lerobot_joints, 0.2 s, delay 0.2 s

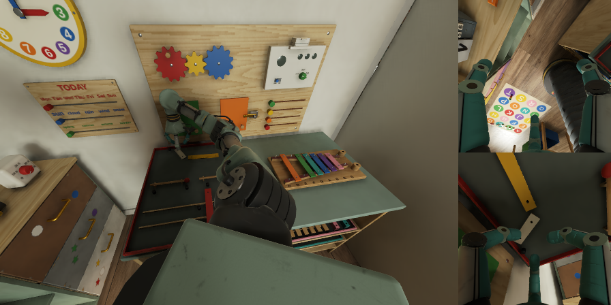R joints 45 62 -20 68 111 -133 -20, 459 -609 96, 4 3 -100, 52 85 4, 44, tips 0 -33 138, 25 15 132, -25 14 132. L joints 113 19 -103 70 -105 113 -78, 578 116 291, 0 0 -100, 0 -100 0, 142, tips 0 82 147, 71 -41 147, -71 -41 147. Torso joints 249. Base. Head -75 41. Camera 48 -83 592, 20 -72 -66, -96 -27 0
{"right_j1.pos": 44.7, "right_j2.pos": 62.4, "right_j3.pos": -19.5, "right_j4.pos": 68.3, "right_j5.pos": 111.1, "right_j6.pos": -132.8, "right_j7.pos": -20.2, "right_grip.pos": 31, "right_thumb_x.pos": 0.0, "right_thumb_y.pos": -32.7, "right_thumb_z.pos": 138.3, "right_index_x.pos": 25.1, "right_index_y.pos": 14.7, "right_index_z.pos": 131.9, "right_middle_x.pos": -24.9, "right_middle_y.pos": 14.2, "right_middle_z.pos": 131.8, "left_j1.pos": 113.0, "left_j2.pos": 19.0, "left_j3.pos": -103.3, "left_j4.pos": 69.9, "left_j5.pos": -105.1, "left_j6.pos": 113.1, "left_j7.pos": -78.3, "left_grip.pos": 100, "left_thumb_x.pos": 0.0, "left_thumb_y.pos": 82.0, "left_thumb_z.pos": 146.6, "left_index_x.pos": 71.1, "left_index_y.pos": -41.0, "left_index_z.pos": 146.5, "left_middle_x.pos": -71.1, "left_middle_y.pos": -41.0, "left_middle_z.pos": 146.5, "t1.pos": 248.6, "forward.pos": 0.0, "left.pos": 0.0, "turn_left.pos": 0.0, "pan.pos": -74.6, "tilt.pos": 41.4}

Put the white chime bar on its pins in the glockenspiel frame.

{"right_j1.pos": 53.4, "right_j2.pos": 54.3, "right_j3.pos": -21.9, "right_j4.pos": 52.2, "right_j5.pos": 97.2, "right_j6.pos": -129.6, "right_j7.pos": -27.5, "right_grip.pos": 34, "right_thumb_x.pos": 0.0, "right_thumb_y.pos": -31.9, "right_thumb_z.pos": 133.2, "right_index_x.pos": 27.6, "right_index_y.pos": 16.1, "right_index_z.pos": 132.2, "right_middle_x.pos": -27.8, "right_middle_y.pos": 15.8, "right_middle_z.pos": 132.1, "left_j1.pos": 113.1, "left_j2.pos": 19.1, "left_j3.pos": -103.2, "left_j4.pos": 70.1, "left_j5.pos": -105.1, "left_j6.pos": 113.1, "left_j7.pos": -78.2, "left_grip.pos": 100, "left_thumb_x.pos": 0.0, "left_thumb_y.pos": 82.0, "left_thumb_z.pos": 146.6, "left_index_x.pos": 71.1, "left_index_y.pos": -41.0, "left_index_z.pos": 146.5, "left_middle_x.pos": -71.1, "left_middle_y.pos": -41.0, "left_middle_z.pos": 146.5, "t1.pos": 248.6, "forward.pos": 0.1, "left.pos": 0.1, "turn_left.pos": 0.0, "pan.pos": -74.4, "tilt.pos": 41.5}
